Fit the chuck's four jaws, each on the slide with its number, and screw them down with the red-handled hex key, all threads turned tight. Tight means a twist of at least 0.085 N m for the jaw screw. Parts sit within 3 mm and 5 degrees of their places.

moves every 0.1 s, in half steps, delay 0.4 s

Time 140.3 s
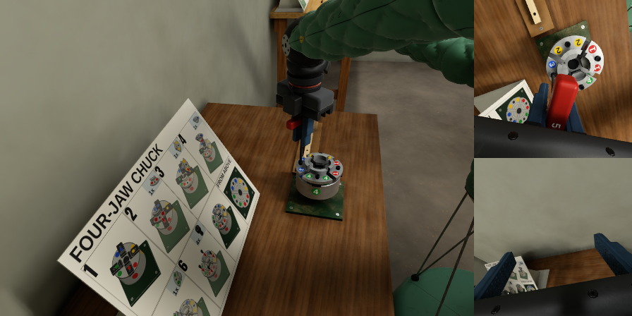C538 R541528499406529485497537593110e633607576 L528608400499600500556500417015e570504290

L502498501500614500500e458564486
L503498499502614501500e464560487
L503498499502616501500
L503498499502614501500e467562490
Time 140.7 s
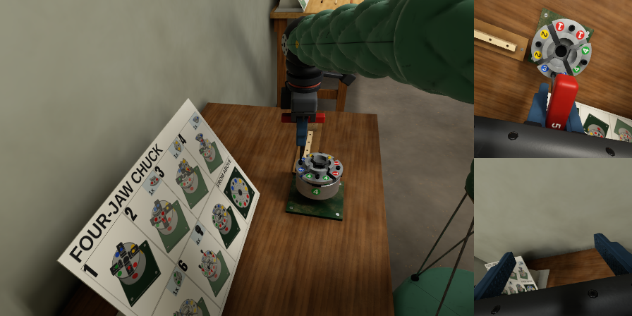C538 R541528499406529485496537593110e633607576 L528608400500600500466499406015e559520282

L503498499500616500500e467558495
L503498499500614500500e470554498
L504498500502614501500
L503498497502616501500e474558495
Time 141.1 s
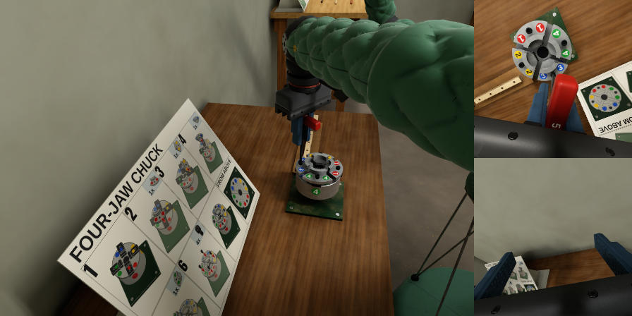C538 R541528499406530485497537593110e633607576 L528608400499600500407500462015e553532278

L503500497503614499500e477552499
L503500497500614500500
L503500497500614500500e478548506
L503500497500612500500
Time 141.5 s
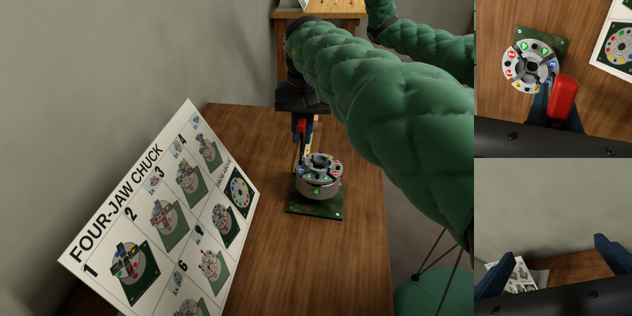C538 R541528499406530485496537593110e633607576 L528608400500600500410500544015e548542275

L503498497500614500500e481546505
L503498497502614501500e482544506
L502498496500612500500
L502498496500616500500e483542508
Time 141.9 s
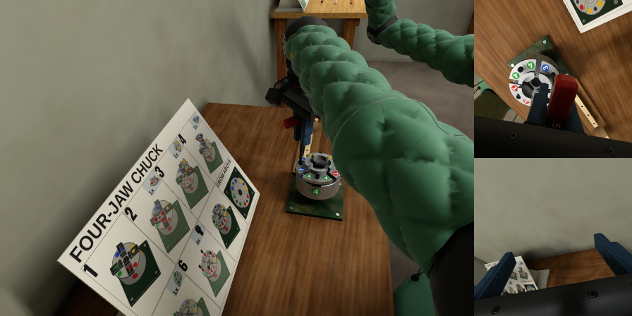C538 R541528499406529485497537593110e633607576 L528608400501600500463500593015e546549275

L501498498500608500500
L501490498502560501500
L503484499502504501500
L503484499502446501500e505478504
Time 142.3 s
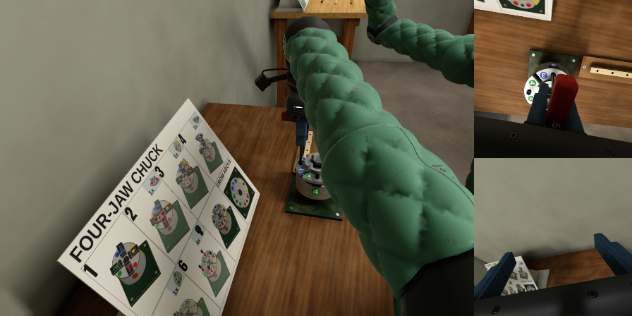C538 R541528499406529485497537593110e633607576 L528608400500600500554500584015e542560274

L503492499500406500500e508466508
L503496499500386500500e509464508
L503498499500384500500
L503498499500386500500e509464508
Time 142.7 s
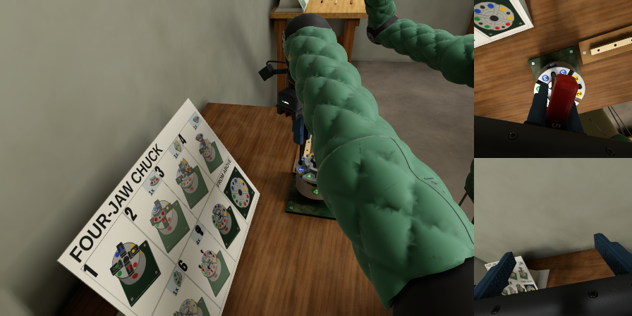C538 R541528499406530485496537593110e633607576 L528606400500600500562500578015e542560274

L503496499500384500500
L503496499500384500500e511460511
L500498500500384500500e512460512
L500496500500384500500
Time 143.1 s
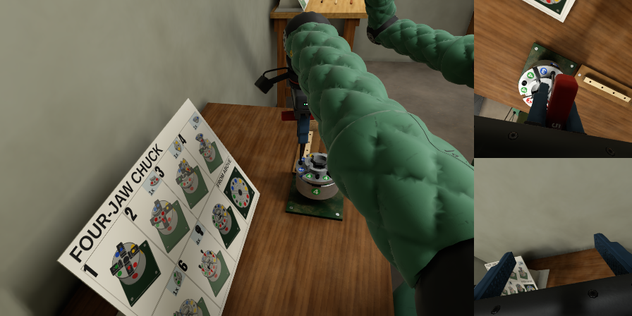C538 R541528499406530485497537593110e633607576 L528606400500600500494500600015e544554274

L501496498500384500500e513460514
L501498498500384500500e515456515
L501496498502384501500e517456516
L501496498502382501500e518456519
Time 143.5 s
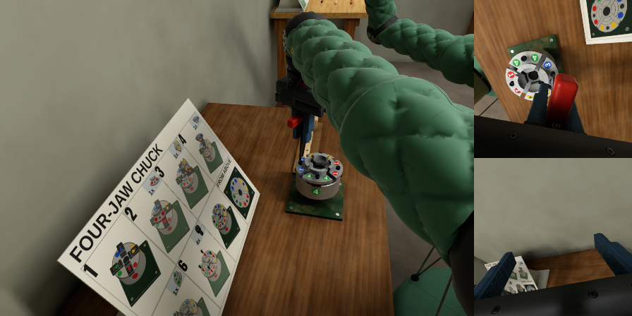C538 R541528499406529485497537593110e633607576 L528606400500600500415500552015e548542276

L502496496500384500500
L502498496500384500500e520452524
L501498498501384498500
L501496498500380500500e525446528
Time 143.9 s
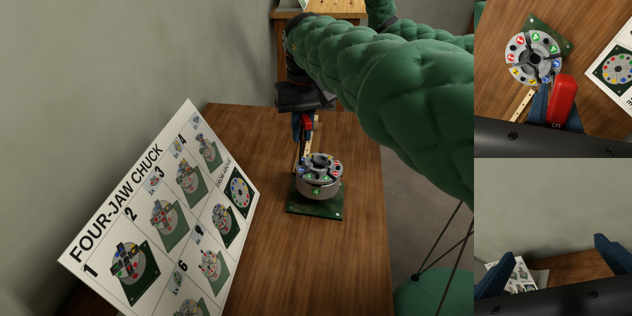C538 R541528499406529485497537593110e633607576 L528606400499600500405500470015e553531277

L502498496500380500500e530444532
L502496496502380501500
L502496496502378501500e534444538
L502496496500380500500
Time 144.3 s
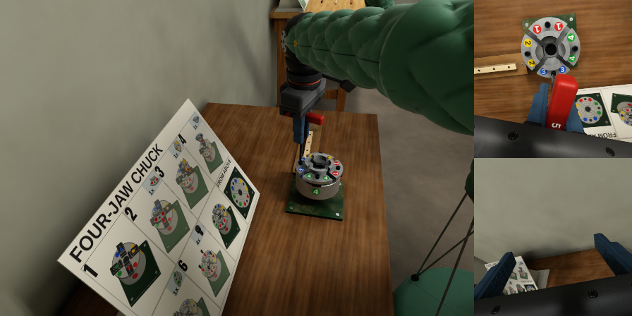C538 R541528499406530485497537593110e633607576 L528607400500600500463500407015e559520281

L503496497500380500500e538438553
L503498497500396500500
L503496497500444500500
hold
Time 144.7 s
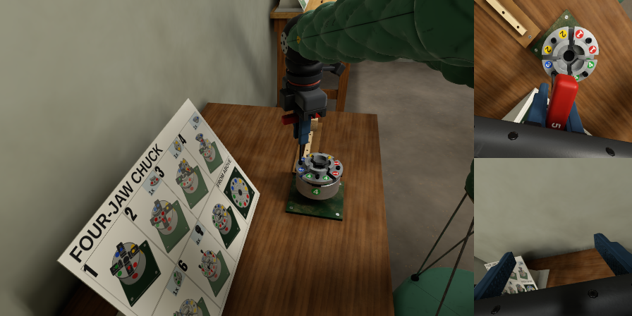C538 R541528499406529485497537593110e633607576 L528607400500600500548500412015e568507288

hold
hold
L503496499499460502500e511482531
L504496500501426503500e528462547
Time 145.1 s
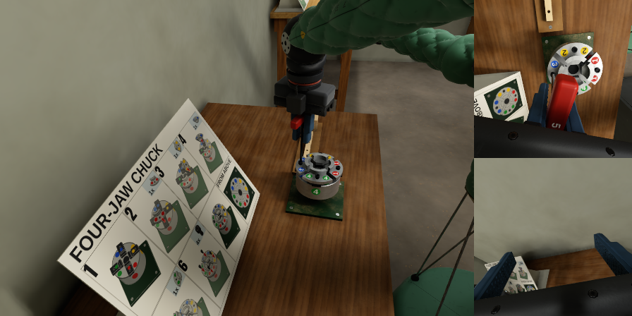C538 R541528499406529485497537593110e633607576 L528607400500600500583500445015e573499293

L504496500502442501500
L503500497
L500504496
L500504496
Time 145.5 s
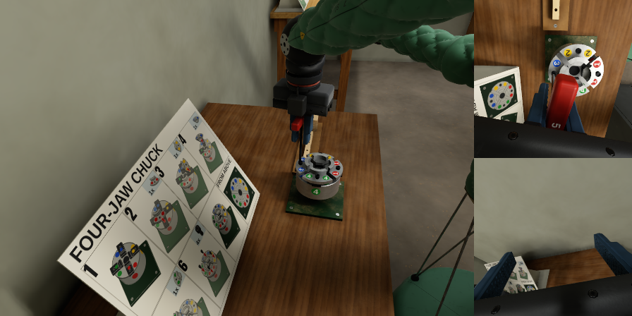C538 R541528499406530485497537593110e633607576 L528607400500600500595500469015e577495297

L501502498
L503504499
hold
hold
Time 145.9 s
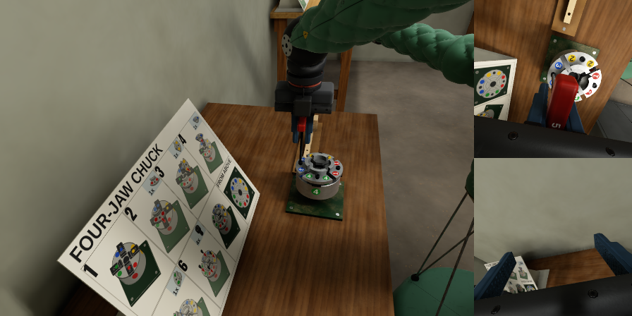C538 R541528499406530485497537593110e633607576 L528607399500600501598500478015e578494298

hold
hold
L501498498499548502500e471530487
L501496498499598502500e448558465
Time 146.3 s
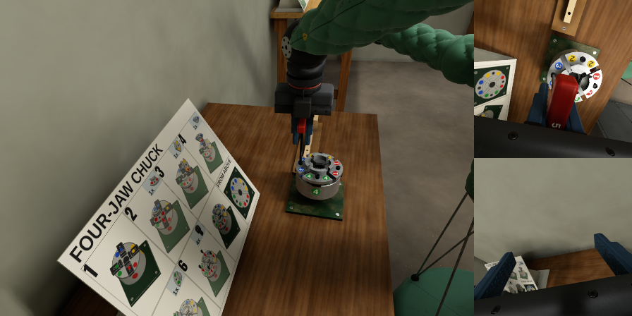C538 R541528499406529485497537593110e633607576 L528608400500600500598500478015e578494298

L501498498500620500500e438572456
L500498500503622499500e437576458
L500498500503620499500
L502498501500620500500e447572471
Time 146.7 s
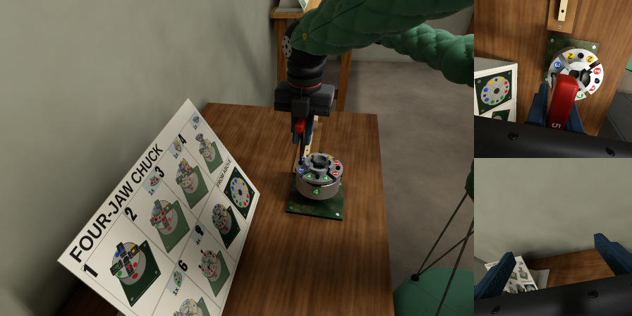C538 R541528499406529485497537593110e633607576 L528608400499600499585500447015e574499294

L502498501500620500500e455566478
L504498502502620501500
L503498499502618501500e457570479
L503498499502620501500e460564487
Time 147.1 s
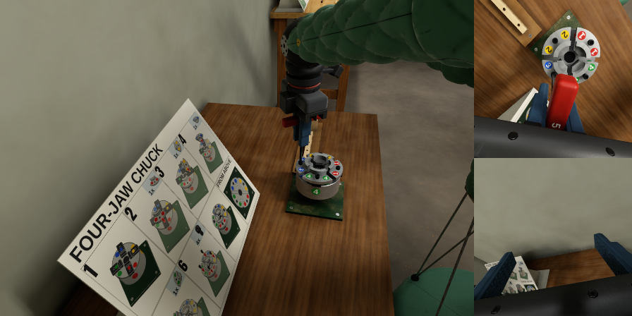C538 R541528499406529485496537593110e633607576 L528608400500600500512500401015e563513284

L503498499500620500500e463562491
L504498500500620500500e466562494
L504498500500620500500e468560493
L505498498500614500500e470556498
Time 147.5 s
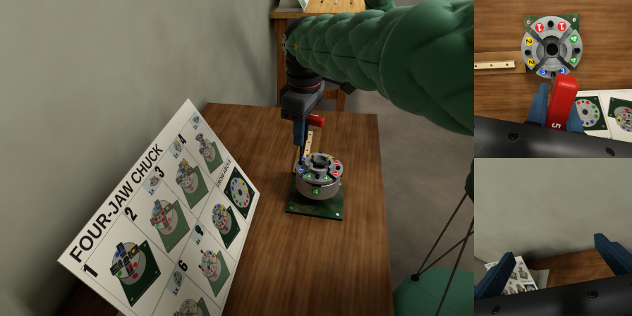C538 R541528499406529485496537593110e633607576 L528608400500600501431500428015e556526279

L503500497500616500500e470558498
L503500497500614500500e474552500
L503500497500614500500
L503500497500614500500e477550503
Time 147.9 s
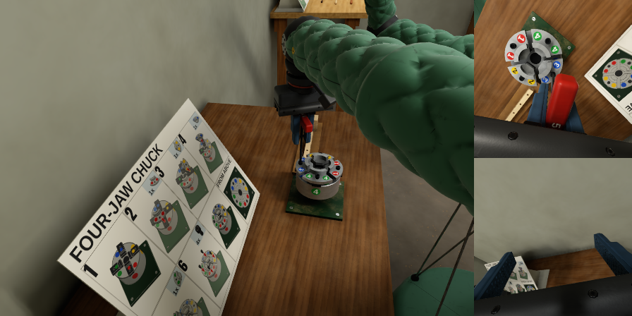C538 R541528499406530485497537593110e633607576 L528608400500600500400500507015e550537276

L503500497500612500500
L502498496500614500500e481544505
L502498496500616500500
L502498496502614501500e482544506
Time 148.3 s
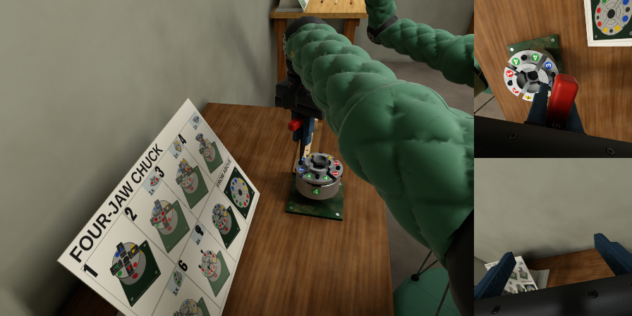C538 R541528499406529485497537593110e633607576 L528608400500600500432500573015e547545275

L502500496501614503500
L502498496499614502500e485536509
L501496498499590502500
L501488498500538500500
